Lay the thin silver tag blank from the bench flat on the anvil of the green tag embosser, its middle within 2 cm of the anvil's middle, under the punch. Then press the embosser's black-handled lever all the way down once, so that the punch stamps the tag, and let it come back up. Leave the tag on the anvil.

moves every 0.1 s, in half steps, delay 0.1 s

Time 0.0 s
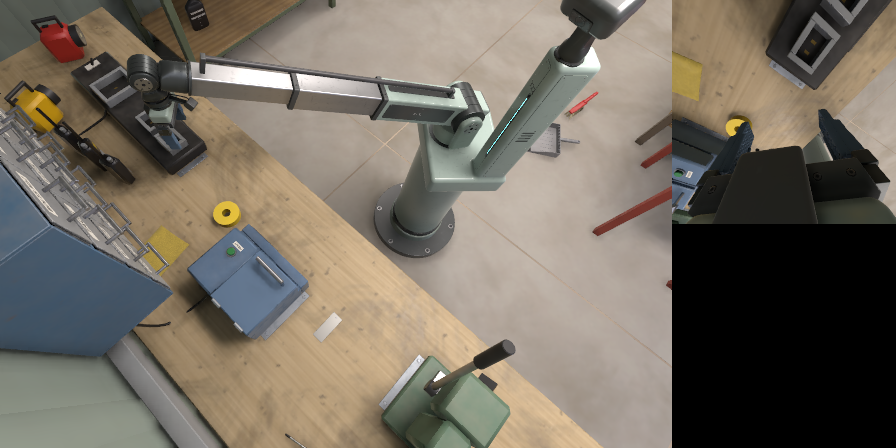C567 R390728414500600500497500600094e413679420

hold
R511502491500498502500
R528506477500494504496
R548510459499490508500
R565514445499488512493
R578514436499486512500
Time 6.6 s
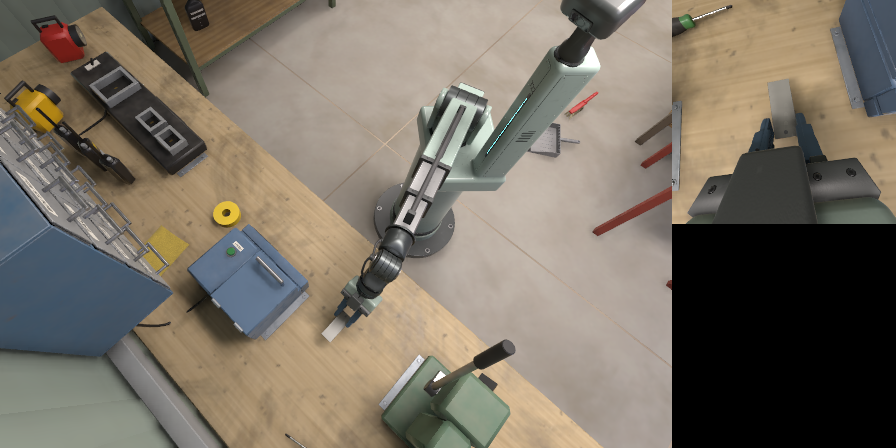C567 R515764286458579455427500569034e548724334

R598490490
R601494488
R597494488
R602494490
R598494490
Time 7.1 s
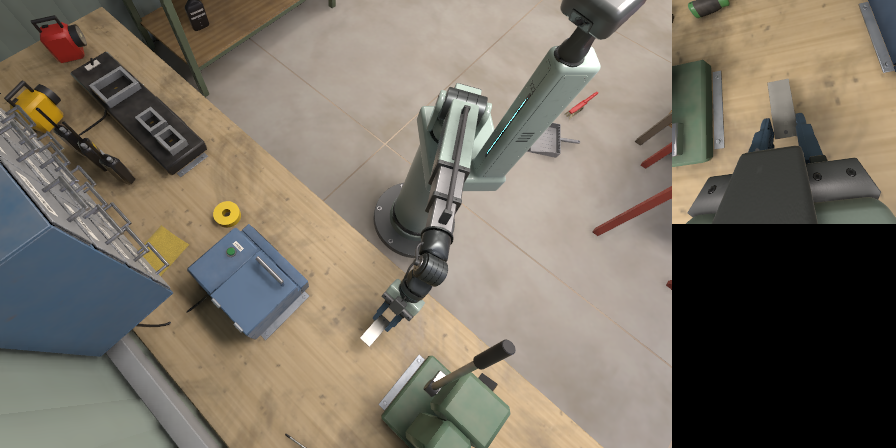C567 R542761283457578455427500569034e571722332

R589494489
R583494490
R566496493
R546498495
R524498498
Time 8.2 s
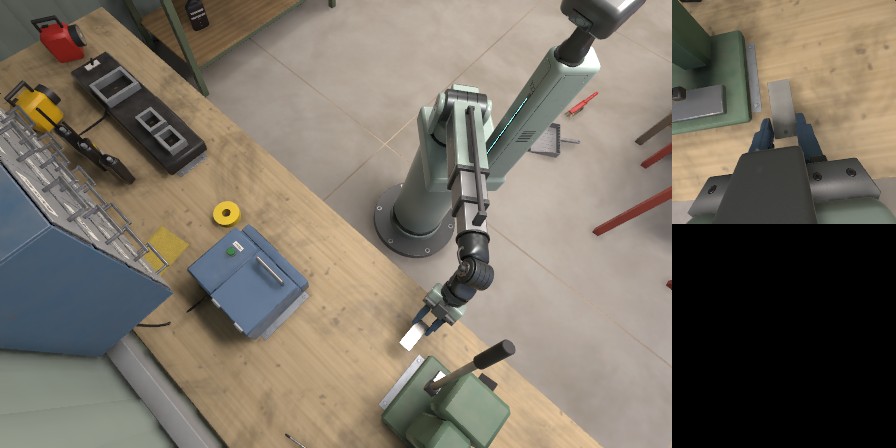C567 R566759279458579455427500569034e595720329

R547506431
R555508422
R554508420
R553510422
R545510431
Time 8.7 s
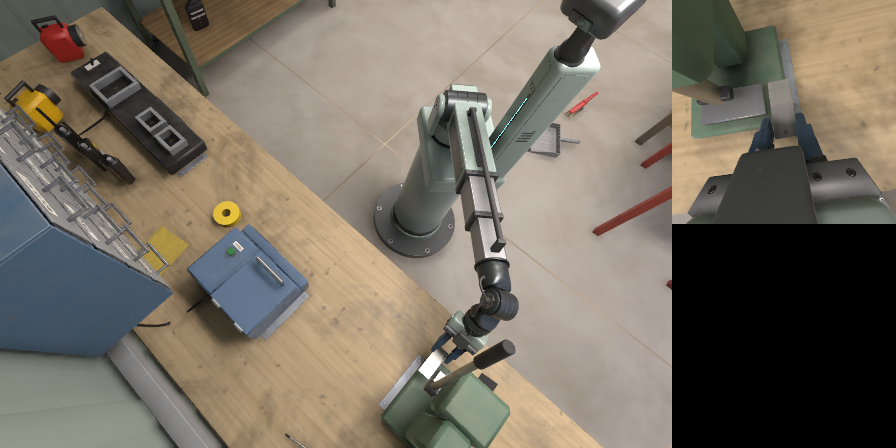C567 R579761260457579455427500569034e605721310

R538510438
R533512445
R524514457
R512514475
R503508490
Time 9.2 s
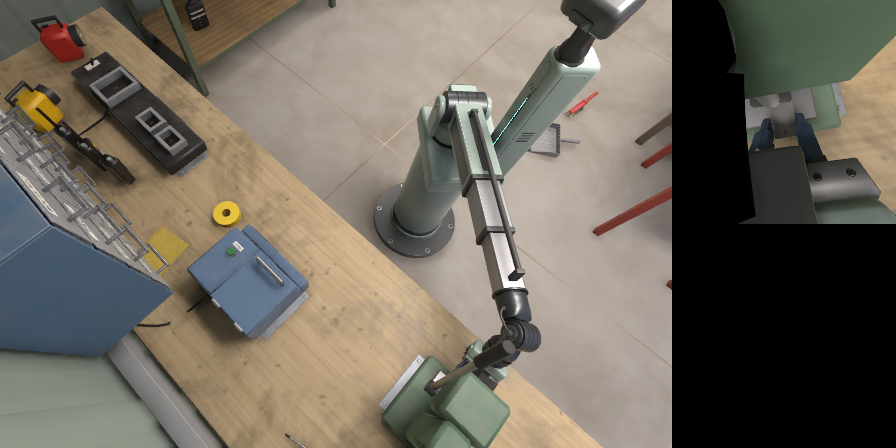C567 R589765244457579455427500569034e614724295

hold
R500500500
R500500500
R500500500500500500518
hold
hold
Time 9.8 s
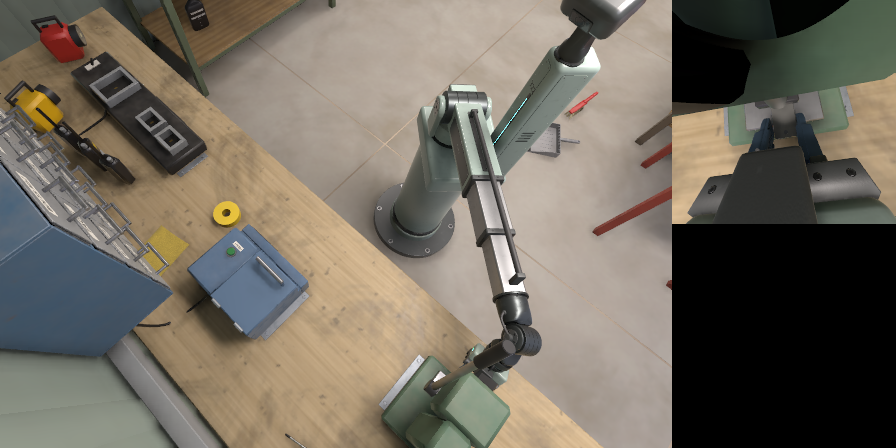C567 R589766243458579455427500569034e614725293

hold
hold
hold
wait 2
R514496517
R529490533
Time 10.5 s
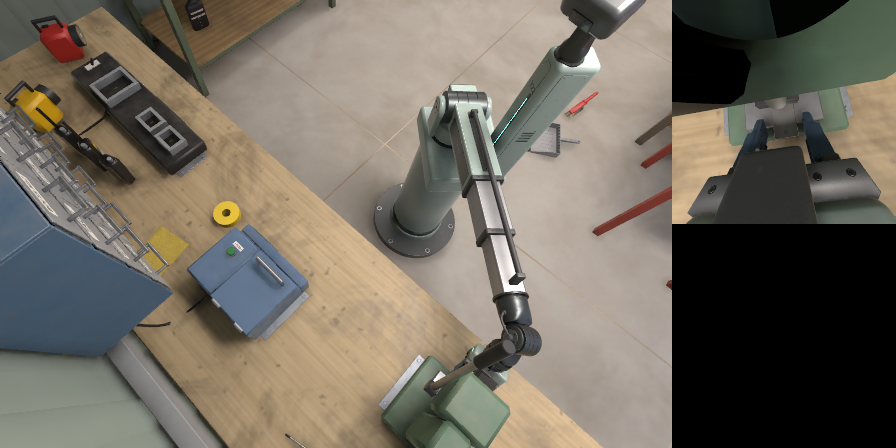C567 R589766243458579455427500569052e614725293

R543478548
R545468552500500500495
R535450551
R525428546500500500488
R505410534
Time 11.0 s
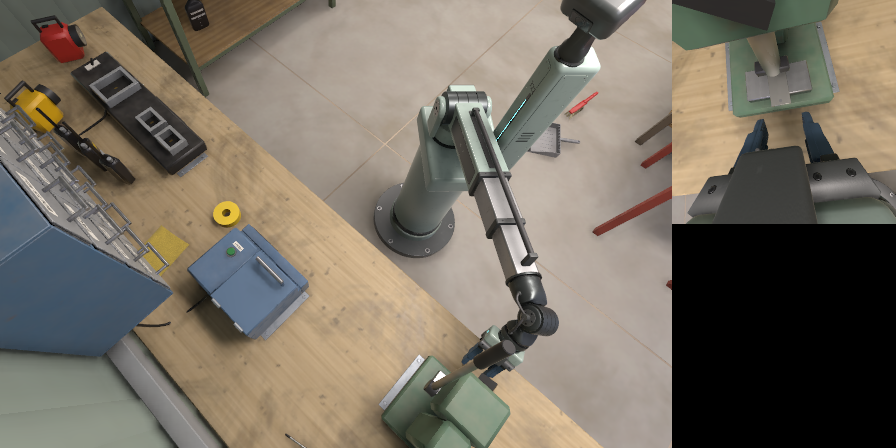C567 R599758255458578455427500569047e623719305

R492400523500500500493
R485402516
R485400516500500500494
R485400516
R485398516500500500495
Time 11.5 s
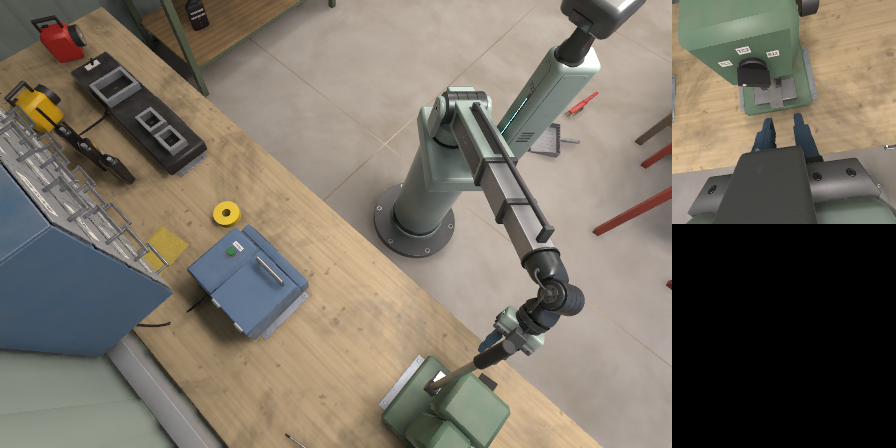C567 R598732262458579455427500568027e622696311

R485400514
R483398512500500500495
R481398512
R481402510500500500495
R483398508
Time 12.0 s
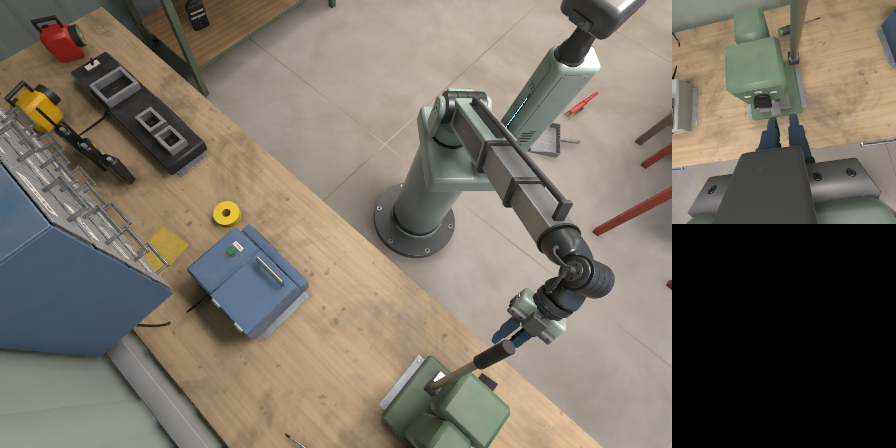C567 R594704266458579455427500568017e618671313

R482400506500500502497
R480398506
R480398504
R480400504
R478402504500500500493
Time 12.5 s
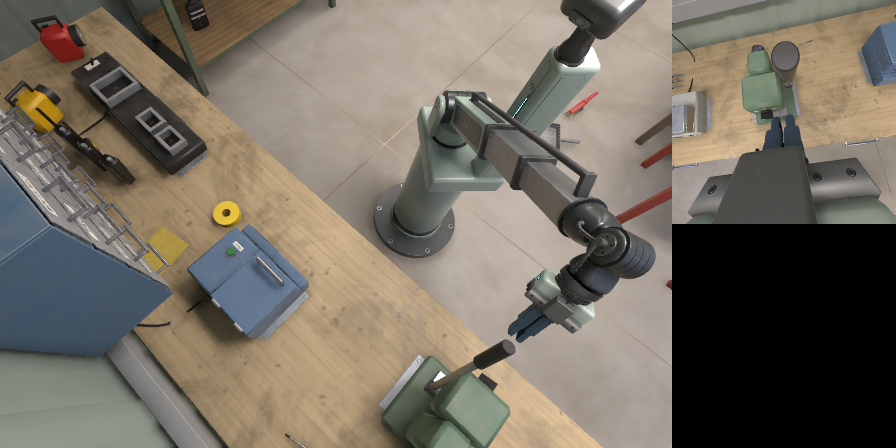C567 R589676267458579455427500568007e613645314

R473406495
R464418481
R452450461
R442486443
R450520445
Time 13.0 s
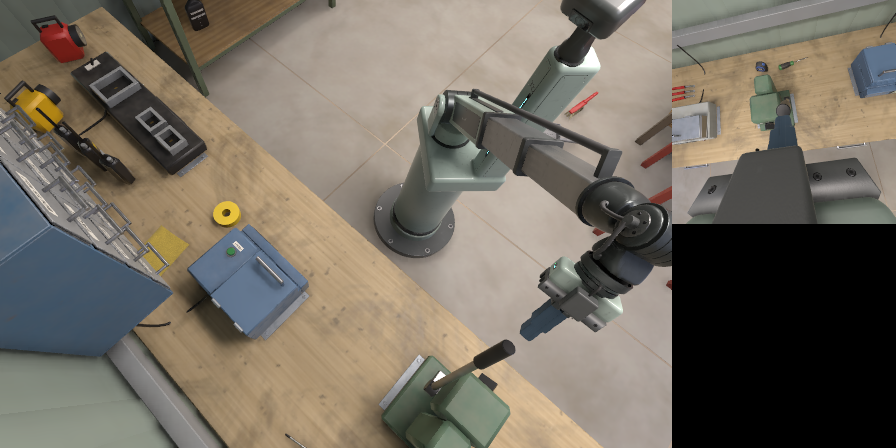C567 R580654264458579455427500568000e605624309

R460536458
R473540471
R482534482
R489520491
hold
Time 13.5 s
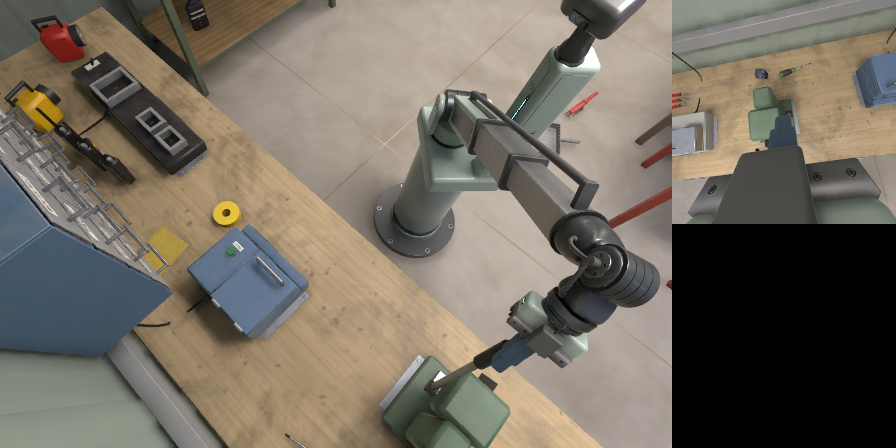C567 R570661253458579455427500568000e596631299

R500502500
hold
R504502502
R515506513
R529514527
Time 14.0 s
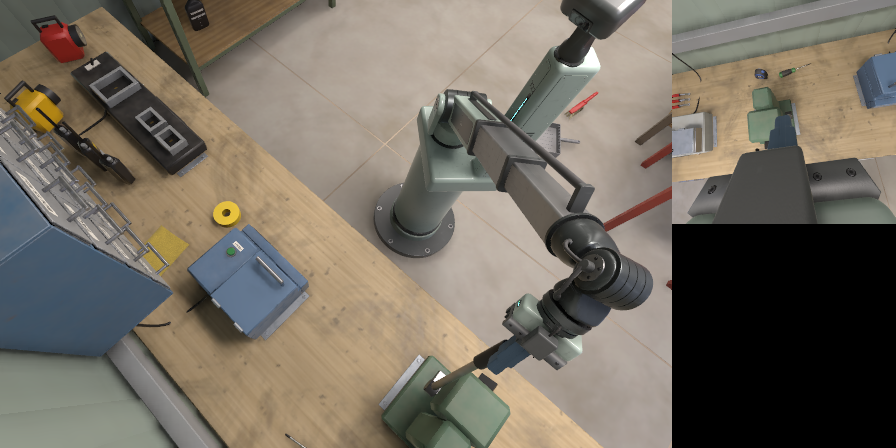C567 R570662253458579455427500568000e596632299

R540524542
R551536553
R556544559
R554550557
R552556555
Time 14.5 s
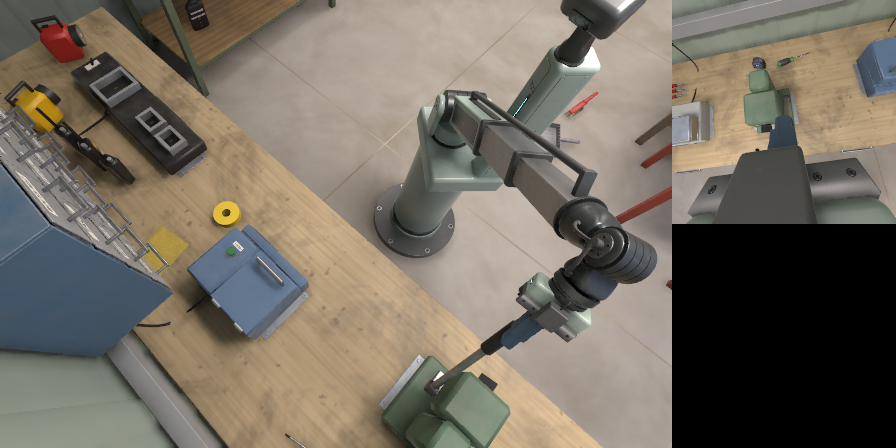C567 R581670265458579455427500568000e607639311

R550562553
R545568548
R541572544
R538576540
R532574535
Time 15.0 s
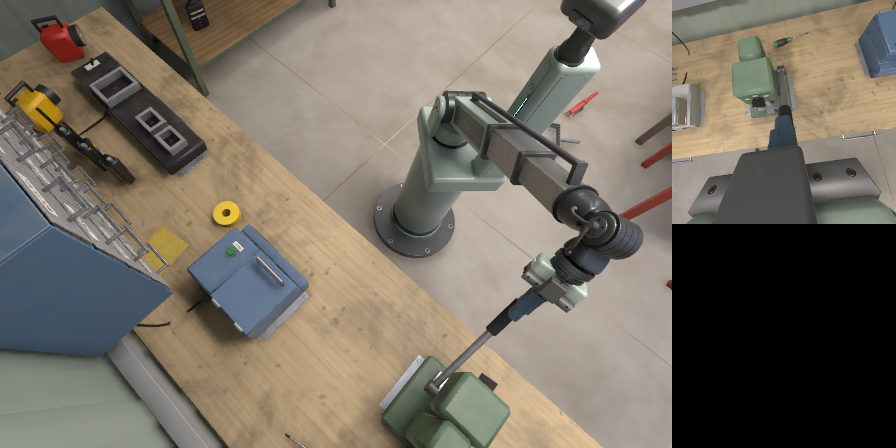C567 R594687278458578455427500568000e618656325

R525560526
R516546517
R509532511
R507522507
hold
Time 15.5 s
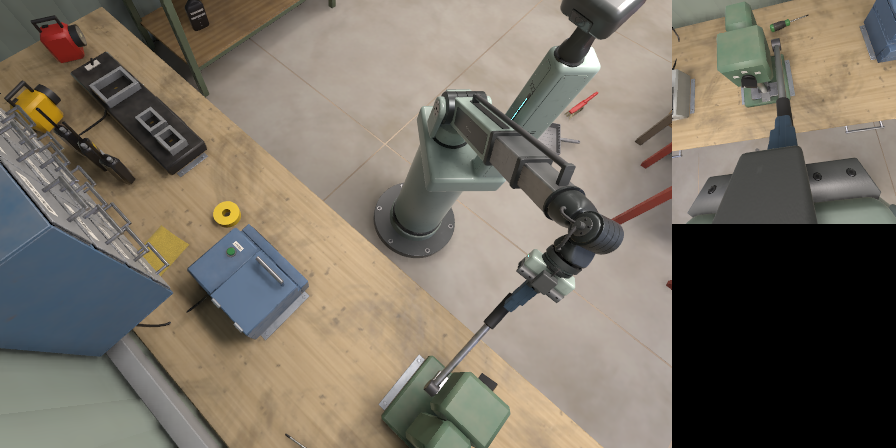C567 R599701284458578454427500568000e623669332

hold
R498492496
R489468489
R477438474
R466420463
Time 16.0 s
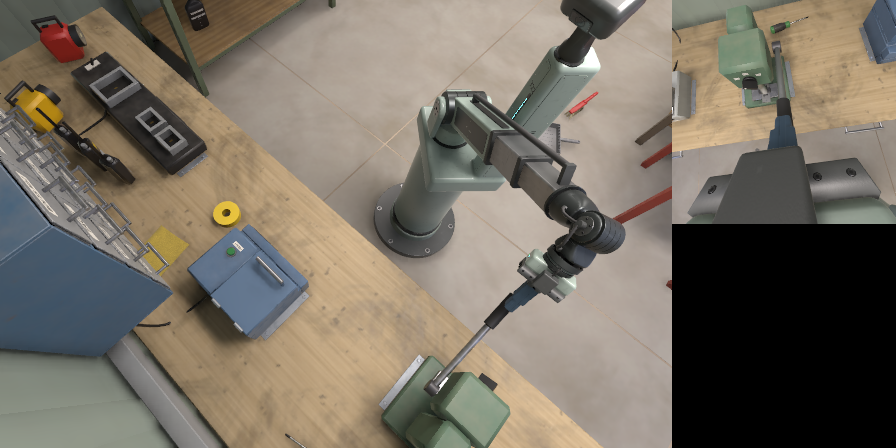C567 R599698283458578454427500568000e622667331

R457416454
R451416449
R446422441
R444430439
R437436432
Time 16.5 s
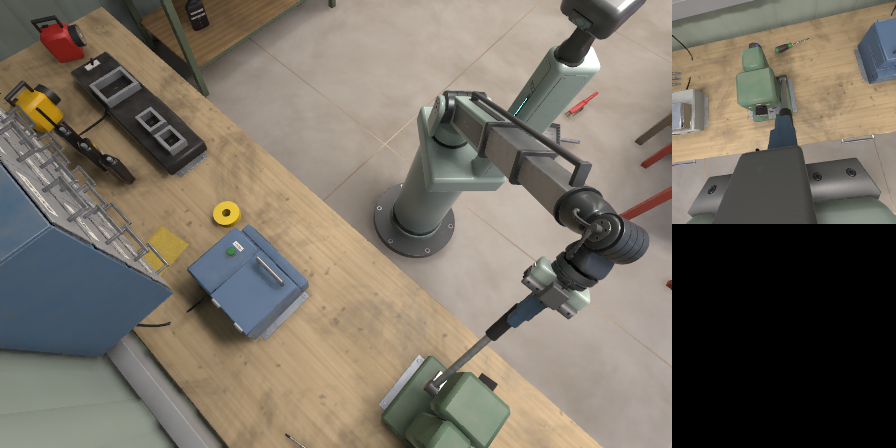C567 R588677272458579455427500568000e612646318

R437444432500500500510
R439452434500500500506
R448454445500500500540
R482442480500500500540
R516426517500500500540
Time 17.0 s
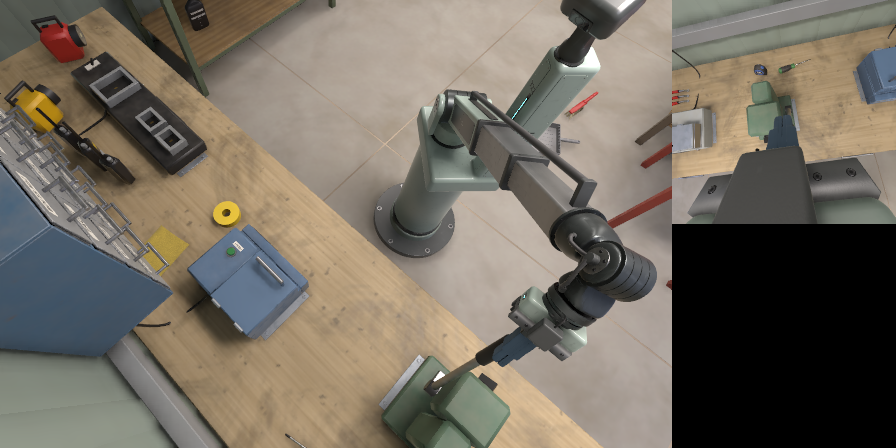C567 R572663255458579455427500568005e598632301

R534422539498500502540
R536426541498500502540
R531442531500500500540
R520458522500502500540
R511478511500502500540
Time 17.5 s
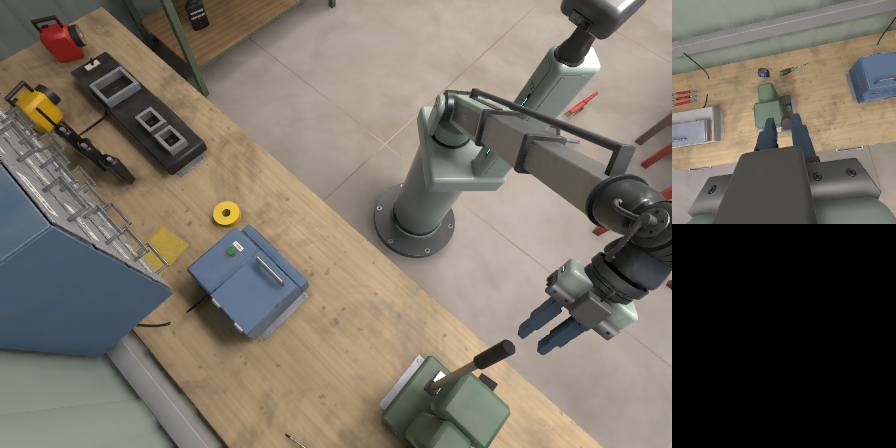C567 R579644262458579455427500568028e605615307

R504494504500500500540
R500500500500498500540
R500500500500500500539
hold
hold
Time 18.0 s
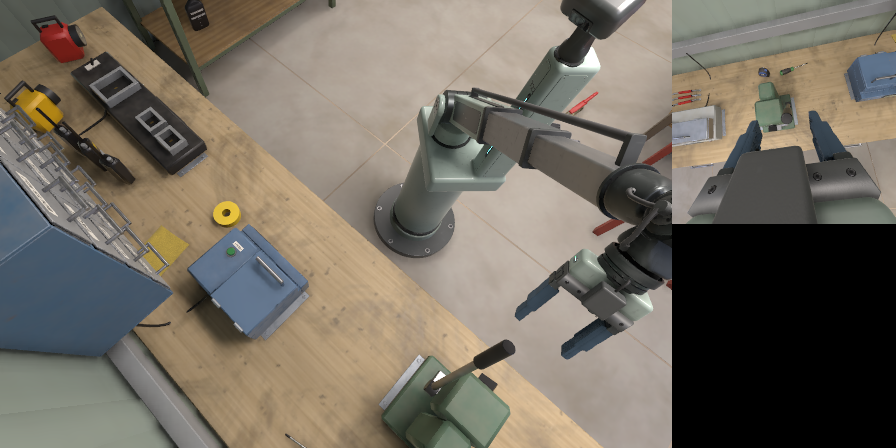C567 R580641264458579455427500569073e606613308

hold
hold
hold
hold
hold
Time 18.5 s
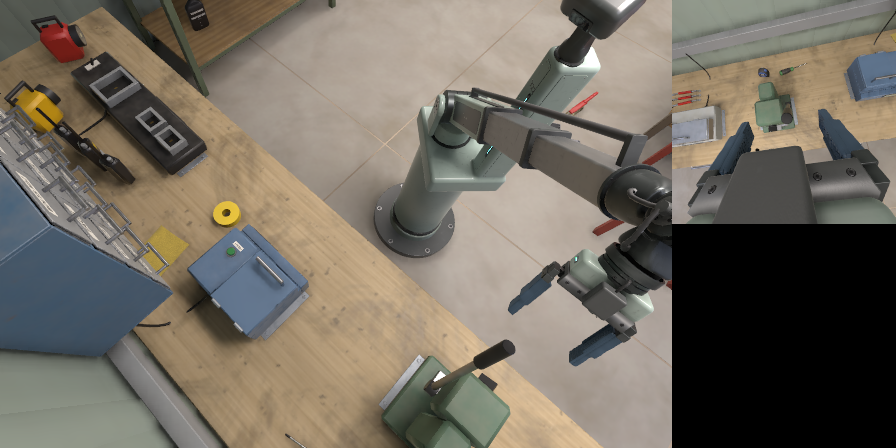C567 R580641264457579455427500569094e606613308

hold
hold
hold
hold
hold
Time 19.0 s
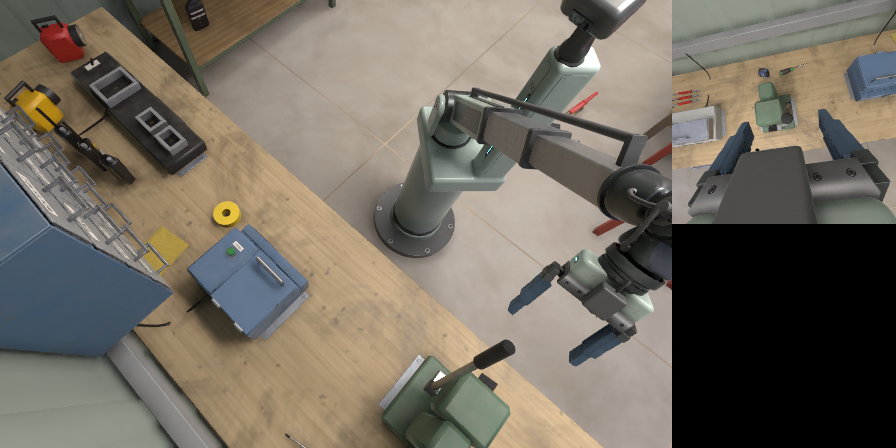C567 R580641264457579455427500569094e606613308

done
